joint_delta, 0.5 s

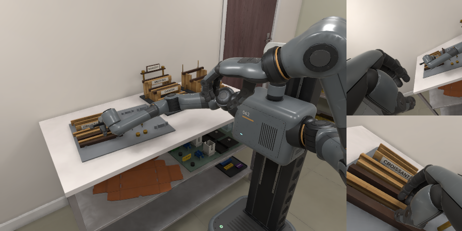R joints 43 68 -41 72 27 -100 106, 588 -631 63, 2 -27 -96, -16 -95 27, 19, tips 17 29 124, 25 64 125, 6 65 124, -14 65 121. L joints 90 61 -17 82 120 -92 -7, 508 128 508, 5 -39 -92, -28 88 -39, 29, tips 17 -24 123, 26 -70 125, 6 -70 124, -15 -70 121. Torso joints 509. Base. Camera 878 453 728, -50 -72 -48, -81 59 -3

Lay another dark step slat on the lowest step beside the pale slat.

R492482493492492510510501t500500500i500500500m500501500r500500500 L500500500500500500500499t500500500i500501500r500500500 B500500500
